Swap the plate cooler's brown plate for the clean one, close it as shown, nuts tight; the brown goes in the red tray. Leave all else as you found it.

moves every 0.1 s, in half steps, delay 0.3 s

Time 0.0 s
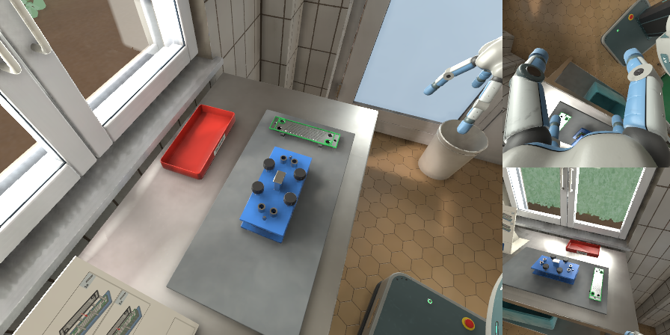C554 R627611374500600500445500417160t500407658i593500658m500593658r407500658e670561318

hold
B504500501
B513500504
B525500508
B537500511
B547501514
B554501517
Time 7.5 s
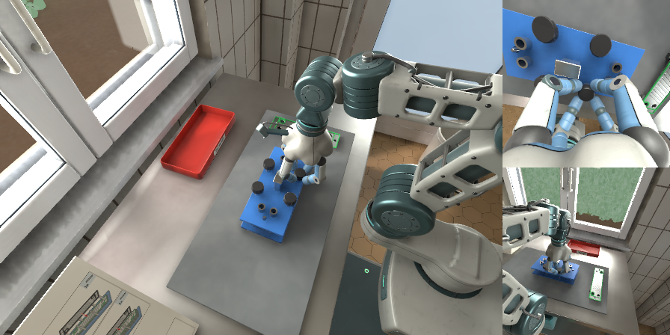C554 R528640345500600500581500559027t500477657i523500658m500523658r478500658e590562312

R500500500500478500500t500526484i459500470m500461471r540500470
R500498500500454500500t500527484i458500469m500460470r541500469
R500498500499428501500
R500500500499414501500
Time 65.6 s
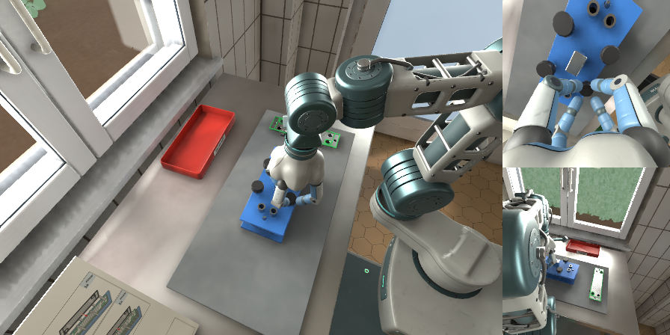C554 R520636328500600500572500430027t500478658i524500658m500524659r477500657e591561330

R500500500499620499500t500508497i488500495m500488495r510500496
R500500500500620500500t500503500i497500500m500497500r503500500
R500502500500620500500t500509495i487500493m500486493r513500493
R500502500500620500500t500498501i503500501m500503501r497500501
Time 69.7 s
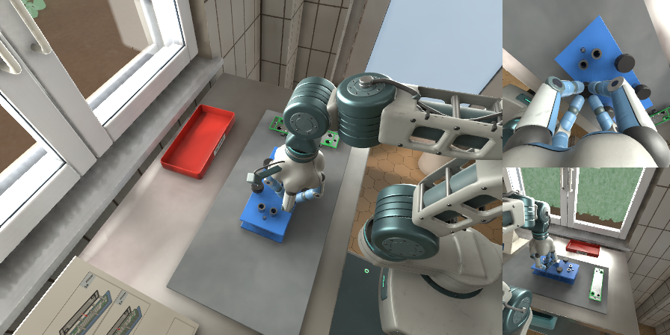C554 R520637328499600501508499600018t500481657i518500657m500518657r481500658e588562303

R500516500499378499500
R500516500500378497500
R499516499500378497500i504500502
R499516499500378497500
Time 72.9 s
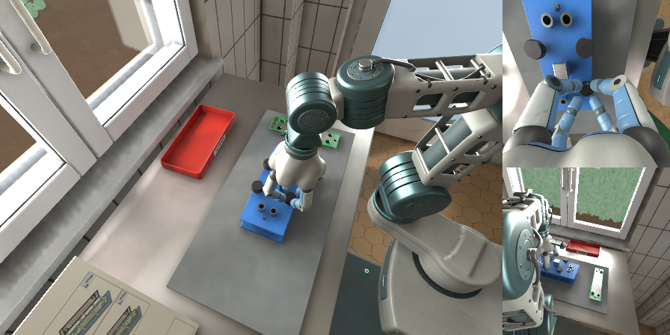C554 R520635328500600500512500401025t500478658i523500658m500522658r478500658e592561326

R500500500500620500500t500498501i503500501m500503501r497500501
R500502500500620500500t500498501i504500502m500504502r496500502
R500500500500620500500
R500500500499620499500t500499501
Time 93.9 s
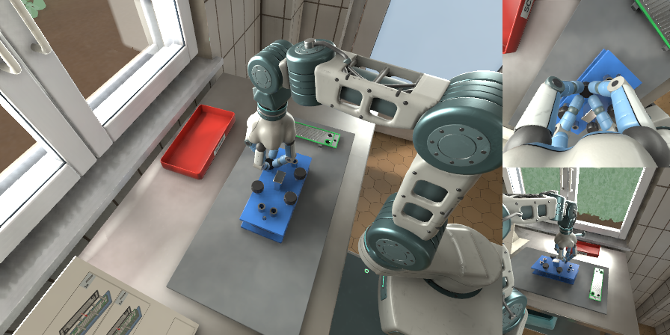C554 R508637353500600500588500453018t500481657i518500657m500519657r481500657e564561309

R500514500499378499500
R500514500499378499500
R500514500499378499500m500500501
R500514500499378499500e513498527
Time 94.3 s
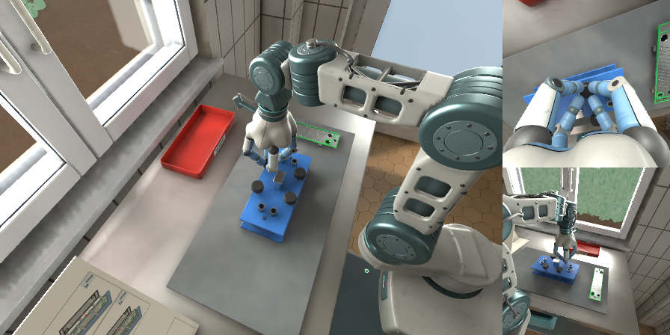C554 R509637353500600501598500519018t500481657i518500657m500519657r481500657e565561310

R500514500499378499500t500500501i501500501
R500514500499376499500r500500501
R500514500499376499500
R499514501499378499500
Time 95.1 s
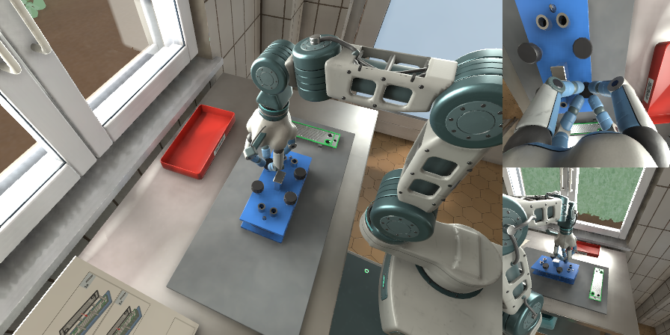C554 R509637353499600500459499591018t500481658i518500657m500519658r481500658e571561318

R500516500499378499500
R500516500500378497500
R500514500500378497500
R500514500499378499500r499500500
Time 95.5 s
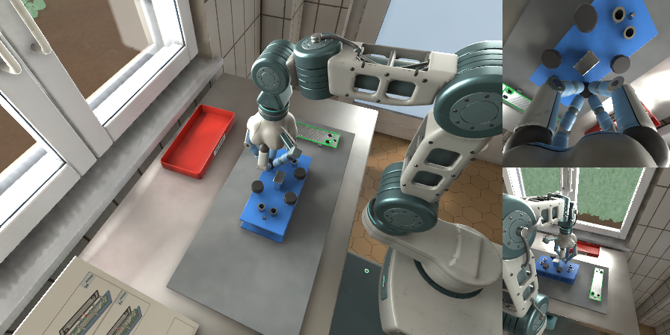C554 R509637353499600500403499525018t500481658i518500657m500519658r481500658e573561323

R500516500499376499500i502500501
R500514500500378500500
R500514500501378499500m500501500
R500514500501378499500
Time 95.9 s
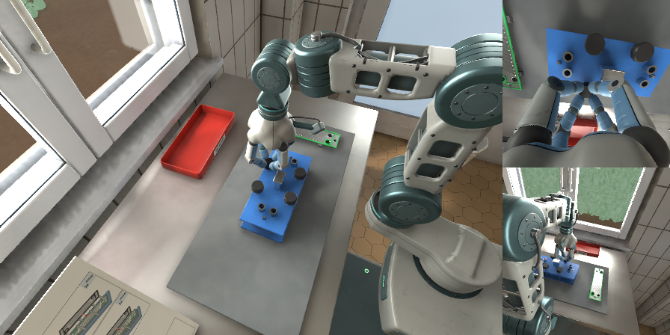C554 R509637353500600500428500431019t500481658i518500657m500518658r481500657e575561328

R500514500500378497500r500500501
R500514500499378499500t500501500m500501501
R500514500500378500500
R500514500500376500500
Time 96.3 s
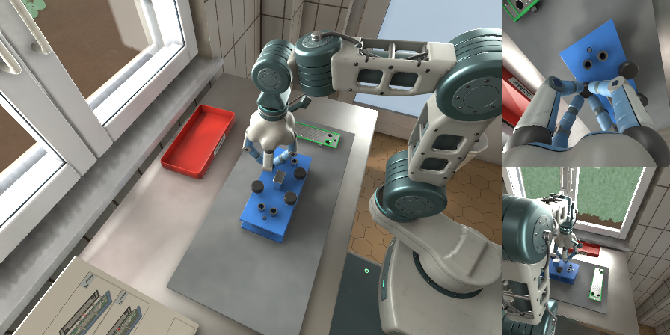C554 R509637353500600500509500400019t500481658i519500657m500519657r481500657e576561332

R500514500500384500500
R500514500499428499500
R500516500499474499500
hold
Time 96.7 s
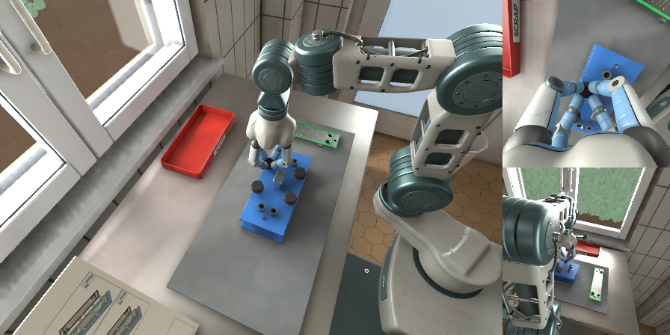C554 R508637353500600500577501436019t500481658i519500657m500519657r481500658e577561334

hold
R500502500t500496500i505500501m500504501r496500500
R500492500501508499500i506500501m500505501r495500500
R500492500500548500500t500496500m500505501r495500500
R500494500500594500500t500499500i501500500m500501500r499500500
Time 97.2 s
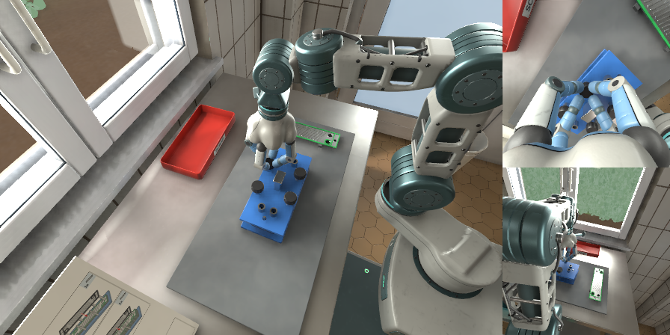C554 R508637353499600500588500453019t500481658i519500657m500519657r481500658e578561335

R501498501500616500500i498500499m500499499
R500500500500620500500t500501500
R500500500500620500500
R500500500500622500500t500504500i496500500m500496500r504500500
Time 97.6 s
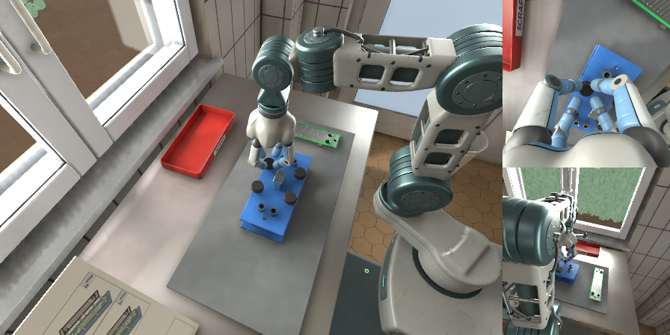C554 R509635353500600500567500425028t500477658i524500658m500523658r477500658e577561334

R500502500500622500500t500507497i489500495m500489495r512500495
R500500500499620499500t500503500i497500500m500497500r503500500
R500500500499620499500t500509496i487500494m500487494r514500494
R500500500500620500500t500498501i503500501m500503501r497500501
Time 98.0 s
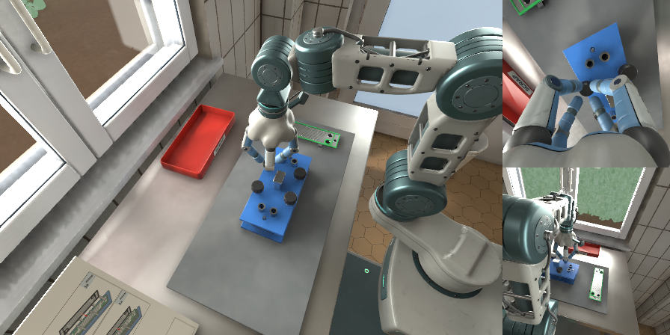C554 R508635353500600500483500401024t500479658i522500657m500521658r478500658e577561331

R500500500500620500500i504500502m500504502r496500502
R500500500500620500500
R500502500500620500500
R500500500500620500500
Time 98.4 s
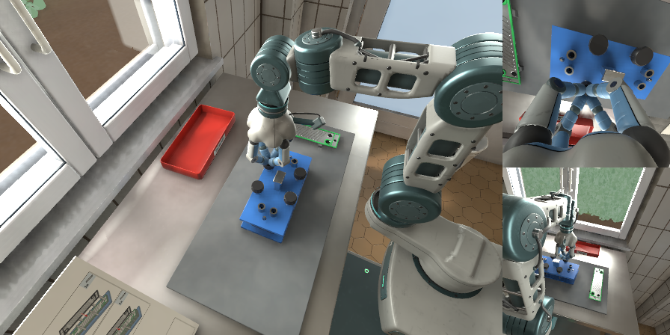C554 R509635353500600500412500452008t500486655i513500654m500513654r488500655e575561327

R500500500500620500500r499500500
R500500500500620500500
R500500500500620500500
R500500500500620500500
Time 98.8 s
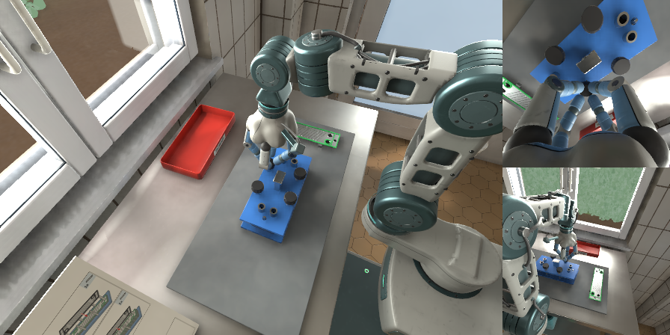C554 R509635354500600500413500549018t500481657i518500657m500518657r482500657e573561321

R500500500500620500500
R500500500500620500500
R500500500500622500500
R500500500500622500500
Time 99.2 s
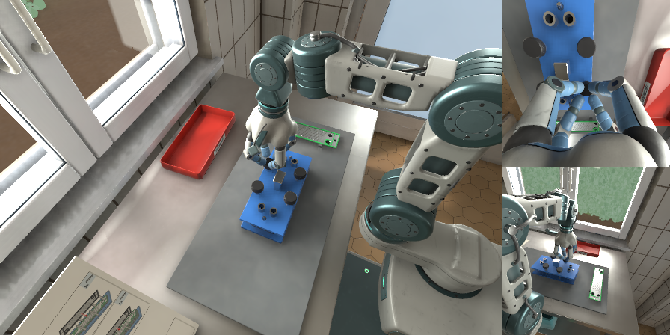C554 R509635354500600500473500596018t500481657i518500657m500518657r481500657e571561318

R500500500500620500500
R500500500500620500500
R500500500500620500500
R500500500501620499500
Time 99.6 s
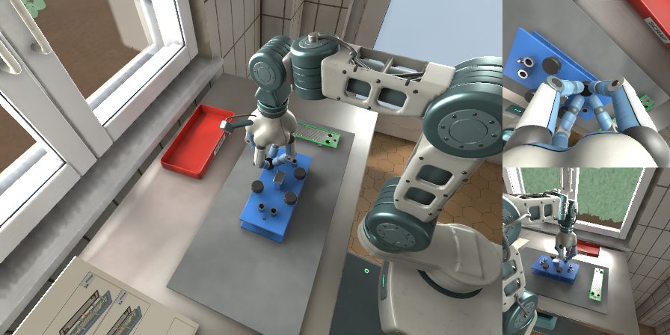C554 R509635354500600500559500581018t500481657i518500657m500518657r481500657e568561314

R500500500501620499500
R500500500501612501500
R500500500501570501500
R500500500500526500500
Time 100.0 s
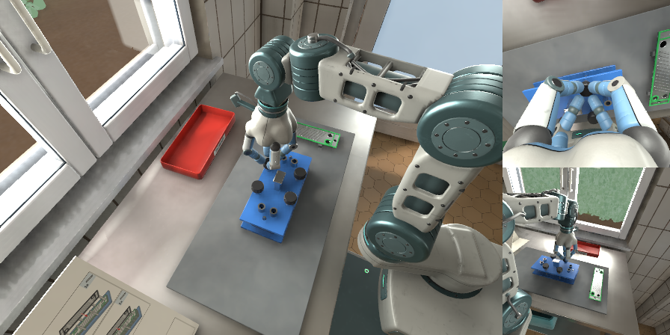C554 R509635354500600500600500504018t500481657i518500657m500518657r481500657e565561310

hold
hold
R501512499
R501522499500490500500
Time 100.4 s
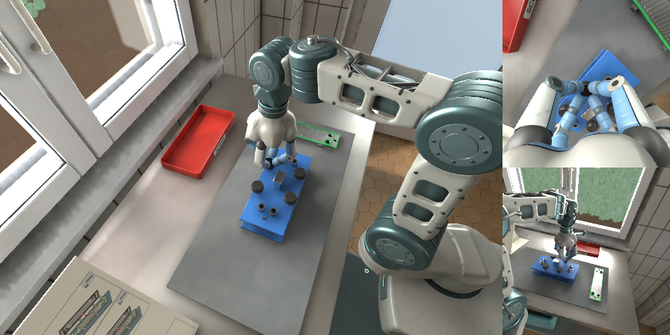C554 R508635354500600500587500452018t500481657i518500657m500518657r481500657e564561309

R500518500500450500500
R500514500500406500500m500501501
R500514500500382497500i499500500m500499500
R500514500500378497500t500504498i493500497m500493497r507500497
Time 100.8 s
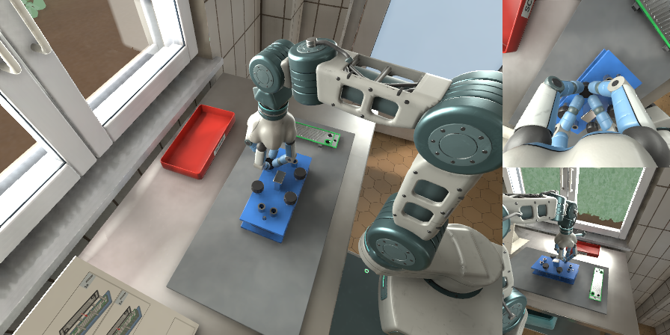C554 R509637353500600500589500454018t500481657i518500657m500518657r482500657e564561308

R500514500499378499500
R500514500499376499500
R500514500499376499500
R500514500499378499500
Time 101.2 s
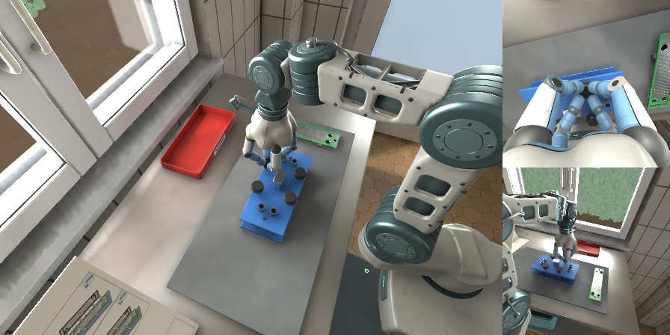C554 R509637353500600501596500529017t500481657i518500657m500517657r482500657e566561311

R500514500499378499500
R500514500499378499500
R500514500499376499500e513500529
R500514500499376499500
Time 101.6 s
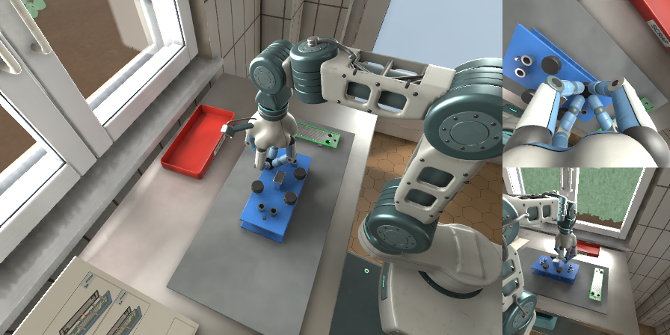C554 R509637353500600501536499593016t500482656i518500656m500517656r482500656e568561314

R500514500499378499500
R500514500499378499500
R500514500499378499500
R500514500500378497500
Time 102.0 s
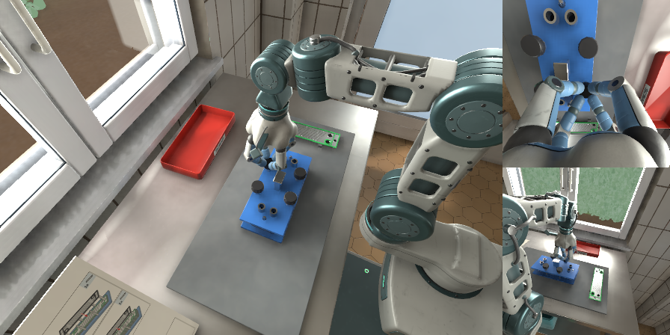C554 R509637353499600501449499586016t500482656i518500656m500517656r482500656e571561319

R500514500500378497500
R500514500499376499500
R500514500499376499500
R500514500501378499500
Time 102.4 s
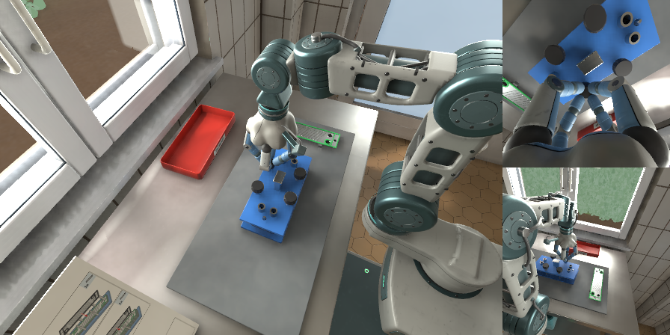C554 R508637353499600500401499514016t500482656i517500656m500517656r482500656e574561324

R500514500501378499500
R500514500499378499500
R500514500499378499500
R500514500500378500500
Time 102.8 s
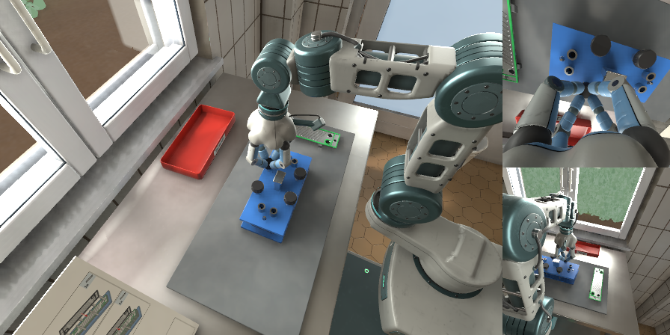C554 R508637353500600500428500431016t500482656i517500656m500517656r482500656e575561328

R500514500500376500500
R500514500501376499500
R500514500501378499500
R500514500500386500500
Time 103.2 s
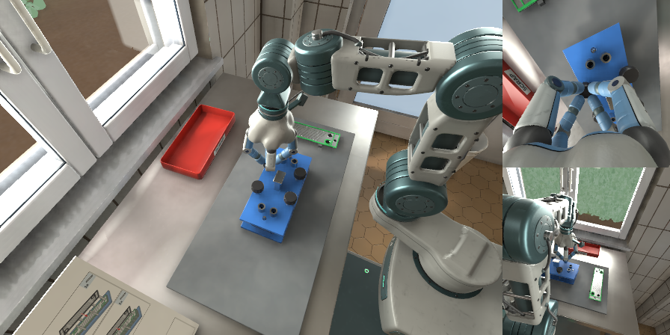C554 R509637353500600500508500400016t500482656i517500656m500517656r482500656e577561332

R499514501499428499500
R499514501499472499500
hold
hold
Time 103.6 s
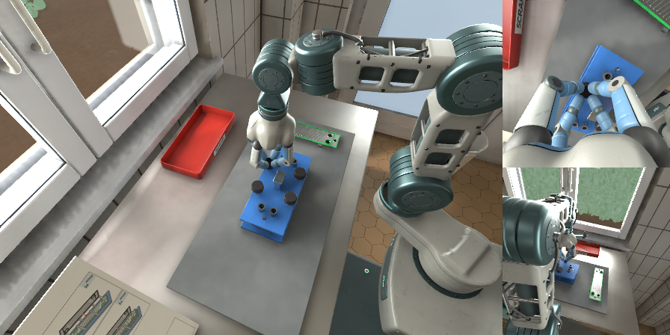C554 R509637353500600500582501443016t500482656i517500656m500517656r482500656e578561335

R500486500t500502499i495500498m500496498r505500498
R501464499500508500500t500501500i498500500m500499500r502500500
R504464493500546500500t500495501i506500501m500506501r494500501
R508478483500588500500t500486501i516500502m500516502r484500502
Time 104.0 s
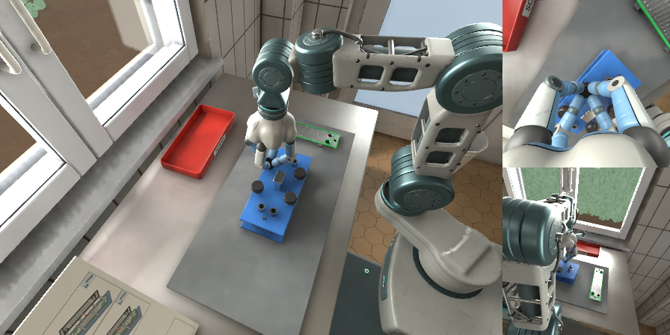C554 R509637353500600500588500453016t500482656i517500656m500517656r482500656e578561335

R511492471500608500500t500487501i515500501r485500501
R515498464500612500500m500511501r490500501
R520500461499612499500
R518500461499608499500r498500500
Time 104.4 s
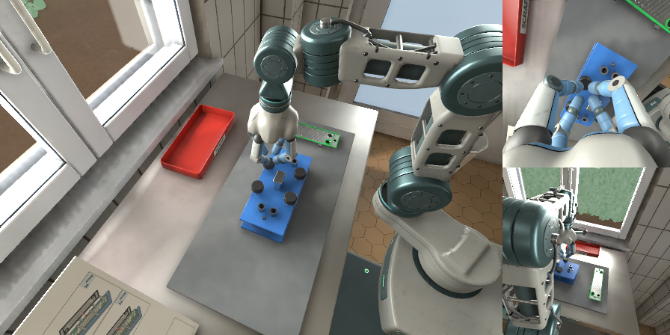C554 R509630352500600500568500427024t500477657i521500657m500521656r479500656e579561333

R513500469500592497500
R511500477500568497500r499500500
R505502489500538500500
hold
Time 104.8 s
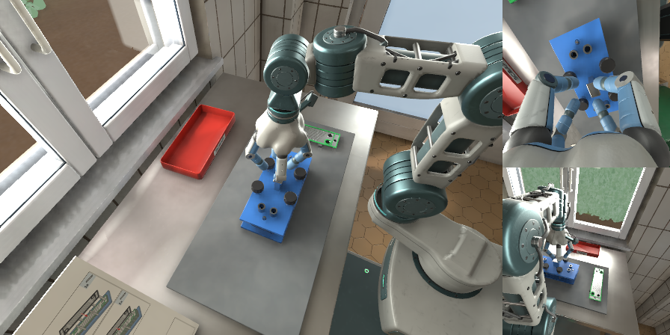C554 R513630344499600500492500400043t500469657i531500657m500531657r470500657e583560327

hold
hold
hold
R501510501
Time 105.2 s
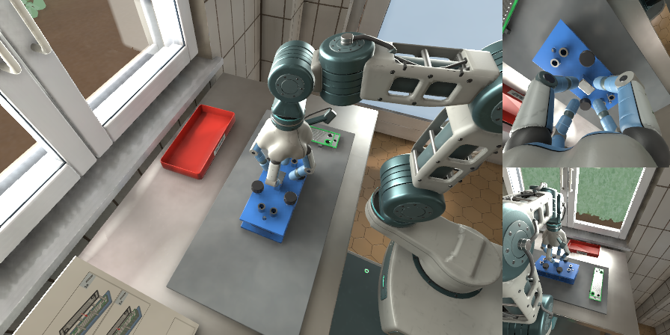C554 R514630341500600500460500408043t500469657i531500657m500531657r469500657e585560325

R500522503
R500532503
R500534500
R500532500
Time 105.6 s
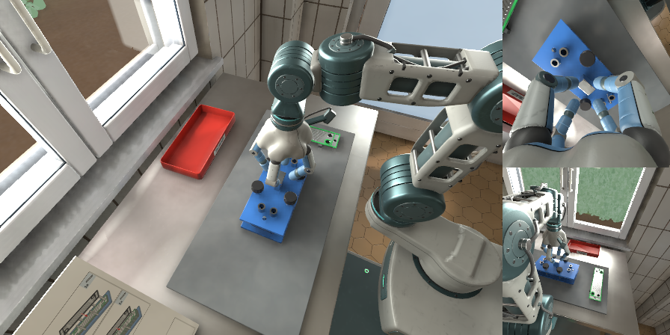C554 R514631341500600500461500408043t500469657i531500657m500532657r469500657e585560325

R500526500
R501514501
R500504500
hold
